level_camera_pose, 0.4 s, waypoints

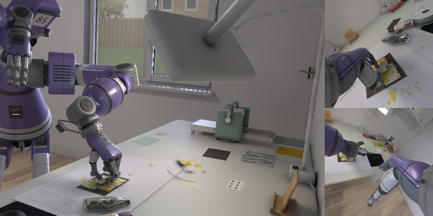R -427 89 897, 0 100 0, 33 0 -94, 96, tips 15 -12 123, 21 106 124, 4 106 125, -13 107 122. L -146 357 787, 0 100 0, -89 0 45, 6, tips 18 -32 107, 18 -61 108, 6 -45 64, -10 -42 58. Camera 364, 1 16 99, 100 -6 0
R393522474500600500533500406096t500500500i500500500m500500500r500500500 L463589447500600500411500545006t500500500i500500500m500500500r500500500

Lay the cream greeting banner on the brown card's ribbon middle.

L464591447500600500411500545000t500497499i501504498r500501501
